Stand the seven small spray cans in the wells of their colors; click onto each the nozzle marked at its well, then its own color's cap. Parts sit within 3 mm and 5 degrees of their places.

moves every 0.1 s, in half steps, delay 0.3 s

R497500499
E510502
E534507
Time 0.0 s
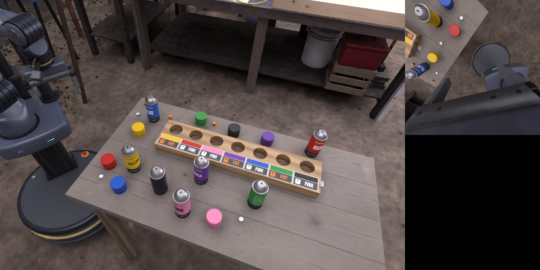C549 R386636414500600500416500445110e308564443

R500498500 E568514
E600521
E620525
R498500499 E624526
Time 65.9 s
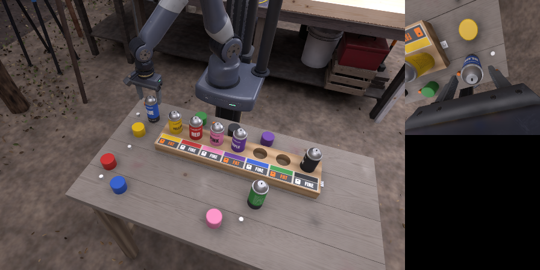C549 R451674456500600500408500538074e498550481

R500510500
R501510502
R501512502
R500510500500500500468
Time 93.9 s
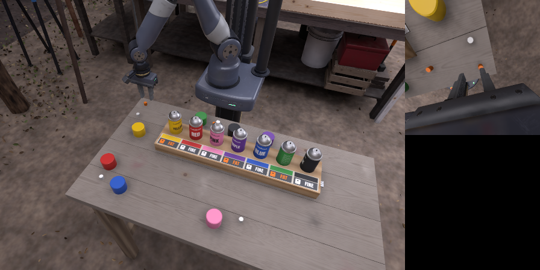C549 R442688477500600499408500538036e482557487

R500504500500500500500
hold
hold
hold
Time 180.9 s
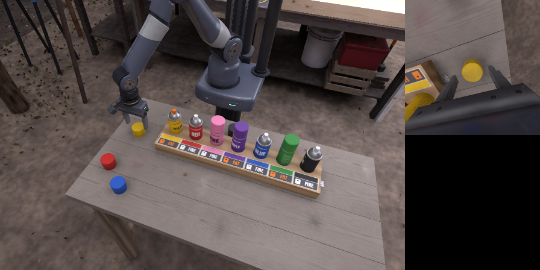C549 R437689436500600500408500538074e481565465

hold
R500504500
R501508502
R501510502
R503510501
R503510501
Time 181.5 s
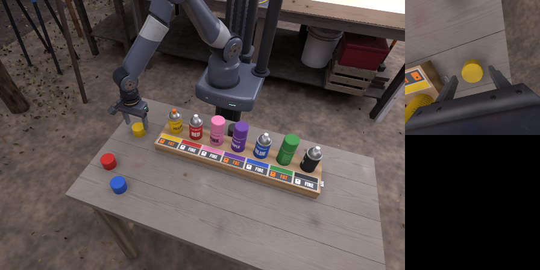C549 R437689435500600500408500538074e480565465

R501510502
R500510500
R500510500
R500510500
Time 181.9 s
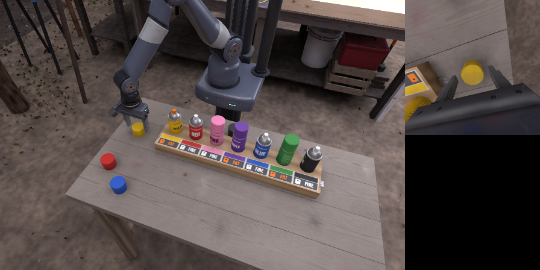C549 R437692435500600500408500538074e479566464

R501510502
R501510502
R501510502
R500510500
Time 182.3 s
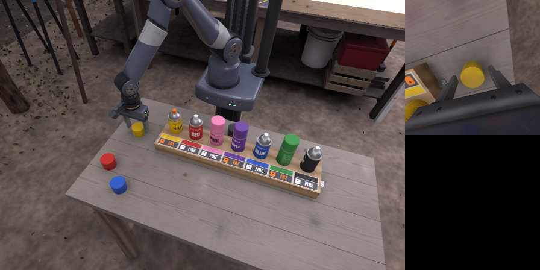C549 R437694435500600500408500538074e478568463

R500510500
R503510501500500500472
R503506501
R501502502
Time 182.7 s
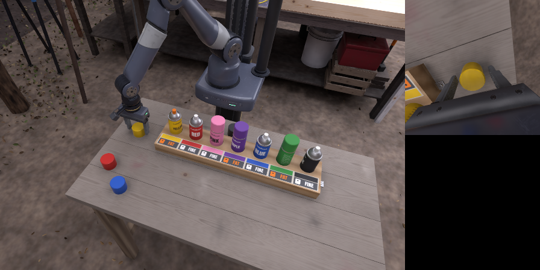C549 R437697435500600500408500538074e477569462

hold
hold
hold
hold
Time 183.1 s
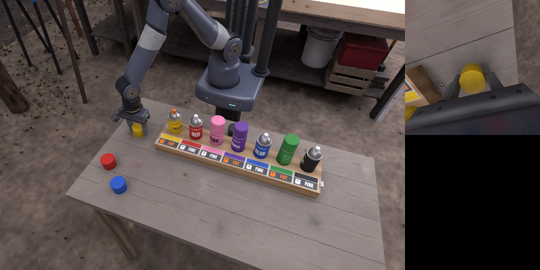C549 R437698435500600500408500538052e476570462

R500500500500500500496
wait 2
R503500501
hold
R503490501
R503474501
R504452500
